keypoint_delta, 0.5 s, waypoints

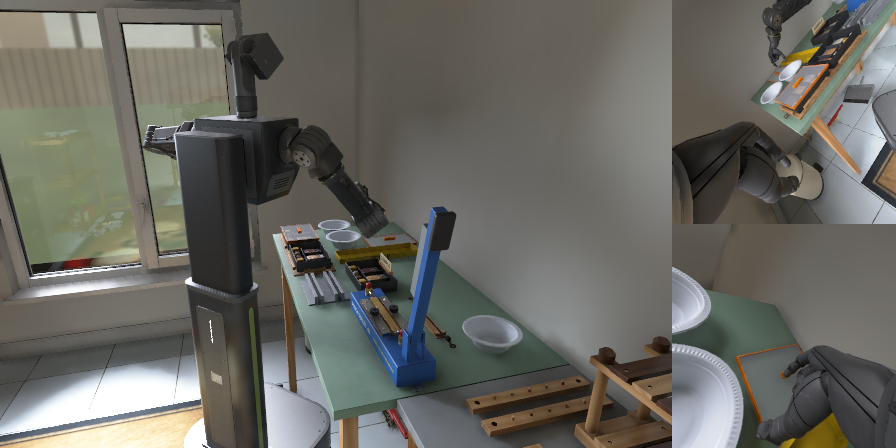R 125 579 1646, 0 100 0, 71 0 70, 41, tips 13 3 104, 13 76 105, 5 36 62, -8 34 55, -18 33 50. L -465 512 1833, 0 100 0, -100 0 2, 5, tips 12 -26 104, 13 -52 106, 5 -36 63, -9 -34 55, -18 -33 50. Base. Camera 652, -1 32 95, 100 2 0

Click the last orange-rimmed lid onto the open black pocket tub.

R591505547482501526522500474t500500500i500500500m500500499l500500500 L500500500495501500504501500t500500500m500500500r500499500l500500500 B500500500
